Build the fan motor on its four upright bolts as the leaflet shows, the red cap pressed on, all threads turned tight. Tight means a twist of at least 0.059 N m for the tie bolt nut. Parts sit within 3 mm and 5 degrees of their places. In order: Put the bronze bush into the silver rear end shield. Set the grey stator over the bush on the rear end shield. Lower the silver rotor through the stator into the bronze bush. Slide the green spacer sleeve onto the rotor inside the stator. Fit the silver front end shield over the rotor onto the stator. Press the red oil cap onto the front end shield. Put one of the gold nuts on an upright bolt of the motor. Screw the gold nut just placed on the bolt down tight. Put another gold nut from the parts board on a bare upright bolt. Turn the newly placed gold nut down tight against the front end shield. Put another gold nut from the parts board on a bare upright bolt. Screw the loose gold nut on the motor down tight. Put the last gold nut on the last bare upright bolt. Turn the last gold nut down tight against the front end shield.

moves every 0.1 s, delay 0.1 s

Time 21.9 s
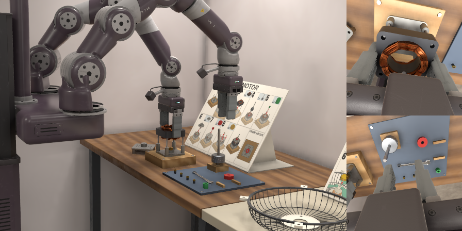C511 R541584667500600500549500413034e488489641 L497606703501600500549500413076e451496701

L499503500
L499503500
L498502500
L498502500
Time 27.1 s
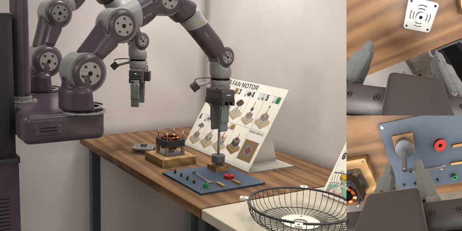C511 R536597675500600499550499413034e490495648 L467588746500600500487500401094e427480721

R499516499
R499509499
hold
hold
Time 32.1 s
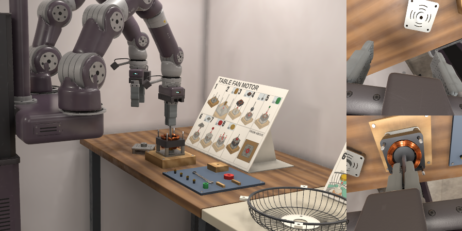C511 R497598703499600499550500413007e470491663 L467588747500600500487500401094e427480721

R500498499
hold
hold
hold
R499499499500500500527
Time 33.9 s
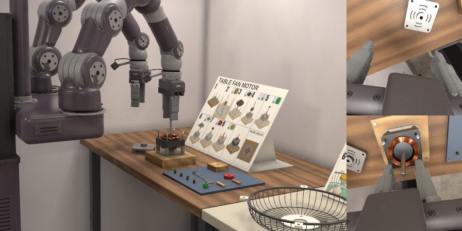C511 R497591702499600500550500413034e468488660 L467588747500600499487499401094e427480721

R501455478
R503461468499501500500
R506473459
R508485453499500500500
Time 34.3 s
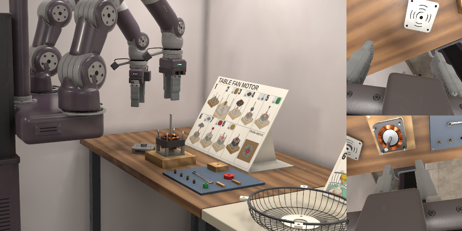C511 R498575694500600500549500413034e463477649 L467588747500600499487499401094e427480721

R510497450
R512506449
R513513450
R514518451
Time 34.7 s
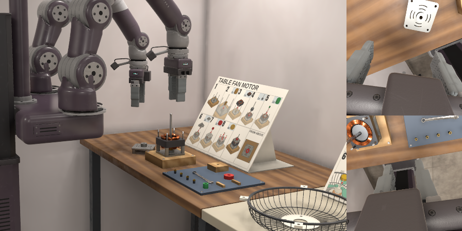C511 R503573671499600500549500413034e461472637 L467588747500600499487499401094e427480721

R515522454
R516524457
R517527459499500499500
R517530460
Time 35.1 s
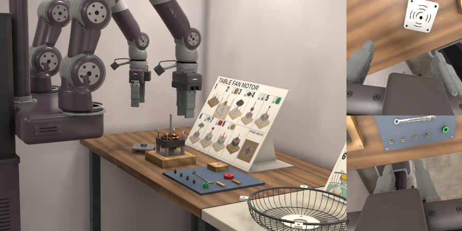C511 R510583652499600500549501413034e466474631 L467588747500600500487500401094e427480721

R517532462
R518534464
R518537468
R516540471
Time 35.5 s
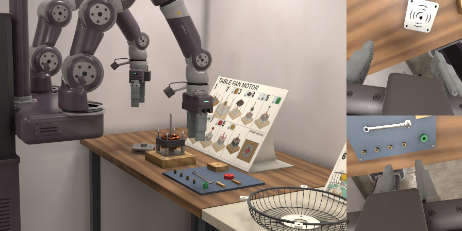C511 R516595638499600500549501413034e478480627 L467588747500600500487500401094e427480721

R514543475
R512543481
R507538488
R503528494
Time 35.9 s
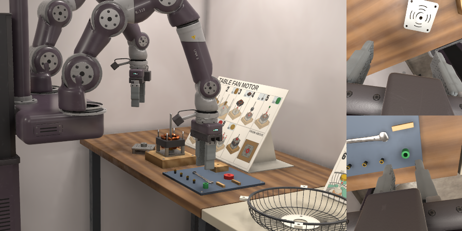C511 R523615628499600500549501413034e493493624 L467588747500600500487500401094e427480721

R500515498
hold
R499500500
hold
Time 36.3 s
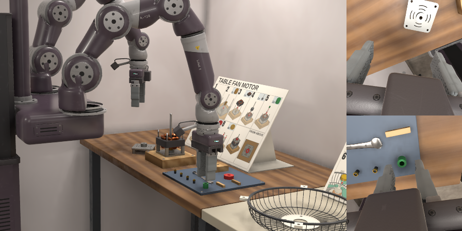C511 R524621627500600500549500413034e497499623 L467588747500600500487500401094e427480721

hold
hold
hold
R499499501
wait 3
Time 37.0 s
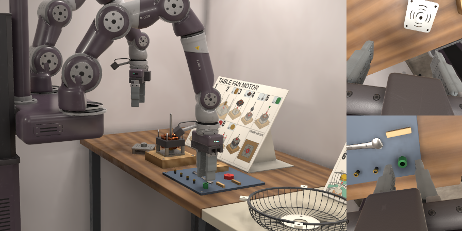C511 R524621627500600500549500413034e497499624 L467588747500600500487500401094e427480721

R499504501
R498510502
R499511502
R499509501
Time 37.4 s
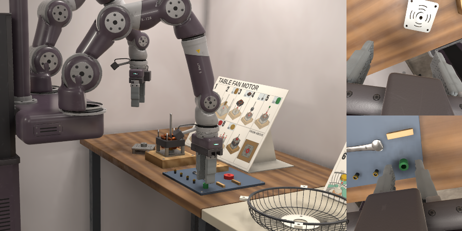C511 R523623627500600499549500413034e498501624 L467588747500600500487500401094e427480721

hold
hold
hold
R499499500500500500465
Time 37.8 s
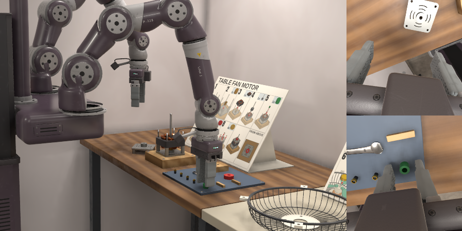C511 R523626628500600499549500413034e499503625 L467588747500600500487500401094e427480721

hold
hold
hold
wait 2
R499489500
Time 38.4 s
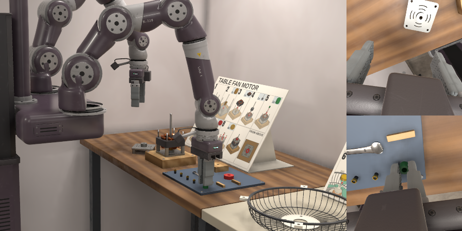C511 R523626628500600499549500413014e499503625 L467588747500600500487500401094e427480721

R498478503
R493473515
R489473528
R486473539500500500500
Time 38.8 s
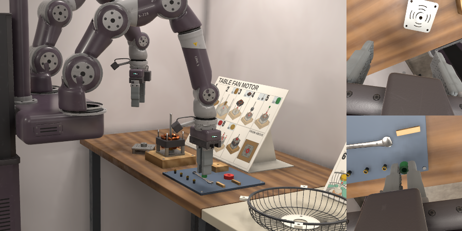C511 R522618630500600499549499413014e495497626 L467588746500600500487500401094e427480721

R484472545
R482473548
R481474548
R482475547 L499499499
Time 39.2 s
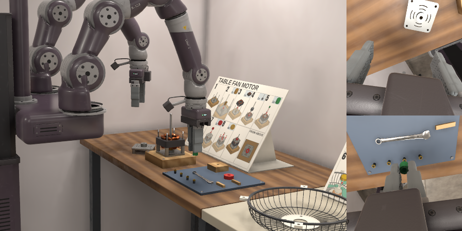C511 R515606651501600498549498413014e485488636 L467588747500600500487500401094e427480721

R482475548
R483476548
R482476549
R482476549
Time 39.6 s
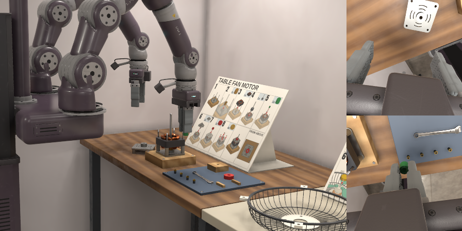C511 R509596669501600498549498413014e475483644 L467588747500600500487500401094e427480721

R482476549
R481477549
R482479548
R485485540
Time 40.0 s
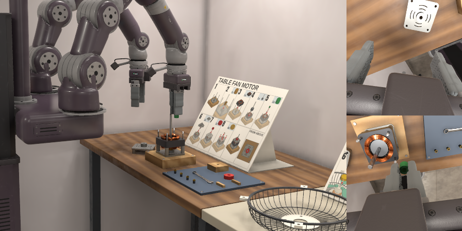C511 R501585693501600498549498413014e468482652 L467588747500600500487500401094e427480721

R489492529
R494496515
R498498504
hold
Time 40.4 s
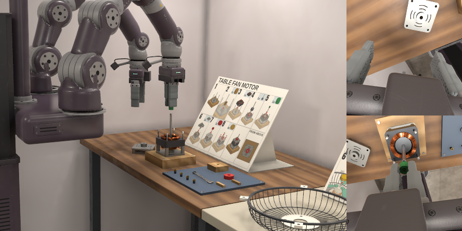C511 R497582703500600499549499413014e466484657 L467588747500600500487500401094e427480721

hold
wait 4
R500500498
hold
hold
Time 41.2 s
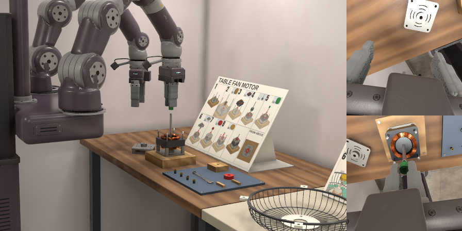C511 R497582703500600499549499413014e466484657 L467588747500600500487500401094e427480721

hold
R499500499
R499501499
R499503499
R500504500
